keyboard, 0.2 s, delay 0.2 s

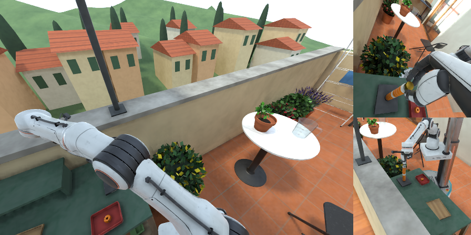R -366 564 379, 0 100 -1, 100 0 7, 22, tips 21 44 177, 34 89 178, 9 87 177, -14 60 80, -31 60 72. Base. Camera 1565, 0 62 78, 100 0 0

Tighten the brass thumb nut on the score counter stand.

> d1 s1 q18 z16 thumb 1 -4 0 index 0 2 0 middle 0 4 0 ring 0 -2 8 little 1 -3 6
